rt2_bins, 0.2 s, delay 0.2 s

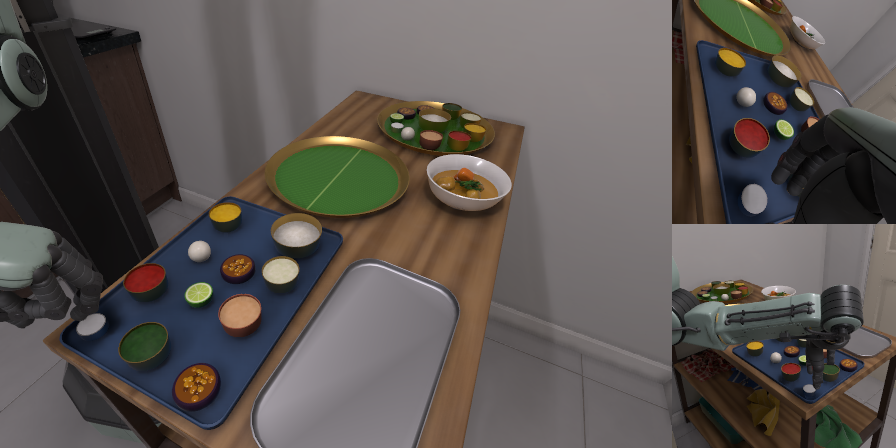R 449 -180 81, 0 0 -100, 50 87 0, 40, tips 19 27 149, 30 85 150, 8 85 150, -13 48 80. Base. Camera 874 -172 456, -46 60 -65, 77 63 4

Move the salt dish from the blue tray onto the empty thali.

0 128 136 115 128 128 130 167 128 128 128 128 128 128 128 128 128 128 128 128 128 128 128
